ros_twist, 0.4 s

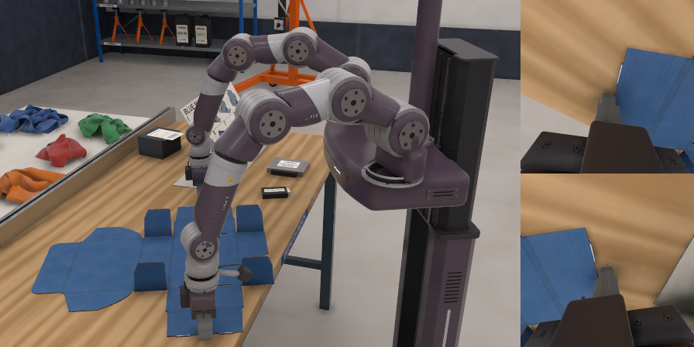R 471 -318 12, -1 0 -100, -1 -100 0, 0. L 477 303 12, -1 0 -100, -1 -100 0, 0. Base. Camera 466 1298 821, -10 -91 -41, -99 11 -1

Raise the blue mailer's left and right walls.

right_twist: {linear: {x: -0.003, y: 0.005, z: 0.002}, angular: {x: 0.00, y: -0.01, z: -0.02}}
right_gripper: {position: 0.000}
left_twist: {linear: {x: 0.005, y: -0.001, z: 0.001}, angular: {x: 0.00, y: 0.00, z: 0.00}}
left_gripper: {position: 0.000}
cmd_vel: {linear: {x: 0.000, y: 0.000}, angular: {z: 0.000}}
